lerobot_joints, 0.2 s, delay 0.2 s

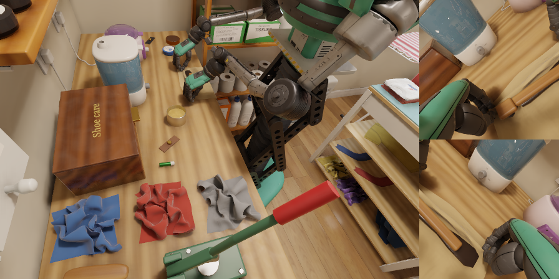R joints -24 32 4 107 35 -45 -8, 357 -324 14, 0 0 -100, 98 19 0, 0, tips 16 46 121, 21 57 125, 4 56 124, -13 53 122, -27 55 109. L joints 31 8 -83 87 -6 -76 81, 345 -109 15, 2 0 -100, -100 9 -2, 0, tips 15 -46 121, 21 -58 126, 4 -54 124, -13 -52 122, -28 -54 109. Torso joints 441. Base. Camera 492 596 614, -21 -59 -78, -97 22 10
{"right_j1.pos": -24.0, "right_j2.pos": 31.5, "right_j3.pos": 3.8, "right_j4.pos": 106.9, "right_j5.pos": 35.1, "right_j6.pos": -45.4, "right_j7.pos": -7.5, "right_grip.pos": 0, "right_thumb_x.pos": 15.5, "right_thumb_y.pos": 46.1, "right_thumb_z.pos": 120.9, "right_index_x.pos": 20.9, "right_index_y.pos": 57.3, "right_index_z.pos": 125.0, "right_middle_x.pos": 4.0, "right_middle_y.pos": 55.5, "right_middle_z.pos": 123.8, "right_ring_x.pos": -12.9, "right_ring_y.pos": 52.5, "right_ring_z.pos": 121.6, "right_little_x.pos": -27.4, "right_little_y.pos": 54.6, "right_little_z.pos": 109.1, "left_j1.pos": 30.6, "left_j2.pos": 7.6, "left_j3.pos": -83.5, "left_j4.pos": 87.1, "left_j5.pos": -6.2, "left_j6.pos": -75.8, "left_j7.pos": 80.8, "left_grip.pos": 0, "left_thumb_x.pos": 15.1, "left_thumb_y.pos": -45.5, "left_thumb_z.pos": 121.4, "left_index_x.pos": 20.6, "left_index_y.pos": -57.8, "left_index_z.pos": 125.6, "left_middle_x.pos": 4.2, "left_middle_y.pos": -54.2, "left_middle_z.pos": 124.0, "left_ring_x.pos": -12.8, "left_ring_y.pos": -51.6, "left_ring_z.pos": 121.6, "left_little_x.pos": -28.0, "left_little_y.pos": -53.6, "left_little_z.pos": 109.4, "t1.pos": 440.8, "forward.pos": 0.0, "left.pos": 0.0, "turn_left.pos": 0.0}

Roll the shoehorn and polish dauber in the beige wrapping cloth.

{"right_j1.pos": -20.6, "right_j2.pos": 31.5, "right_j3.pos": 2.6, "right_j4.pos": 104.9, "right_j5.pos": 34.9, "right_j6.pos": -46.5, "right_j7.pos": -7.3, "right_grip.pos": 0, "right_thumb_x.pos": 17.7, "right_thumb_y.pos": 61.1, "right_thumb_z.pos": 113.8, "right_index_x.pos": 20.1, "right_index_y.pos": 44.4, "right_index_z.pos": 119.9, "right_middle_x.pos": 4.2, "right_middle_y.pos": 51.8, "right_middle_z.pos": 122.2, "right_ring_x.pos": -12.9, "right_ring_y.pos": 52.2, "right_ring_z.pos": 121.6, "right_little_x.pos": -27.4, "right_little_y.pos": 53.5, "right_little_z.pos": 109.1, "left_j1.pos": 31.6, "left_j2.pos": 7.0, "left_j3.pos": -82.3, "left_j4.pos": 85.1, "left_j5.pos": -4.8, "left_j6.pos": -74.6, "left_j7.pos": 79.4, "left_grip.pos": 1, "left_thumb_x.pos": 17.6, "left_thumb_y.pos": -61.5, "left_thumb_z.pos": 114.2, "left_index_x.pos": 19.7, "left_index_y.pos": -42.7, "left_index_z.pos": 119.6, "left_middle_x.pos": 4.6, "left_middle_y.pos": -50.6, "left_middle_z.pos": 122.6, "left_ring_x.pos": -12.8, "left_ring_y.pos": -51.5, "left_ring_z.pos": 121.6, "left_little_x.pos": -28.0, "left_little_y.pos": -53.5, "left_little_z.pos": 109.4, "t1.pos": 440.6, "forward.pos": 0.0, "left.pos": 0.1, "turn_left.pos": 0.0}
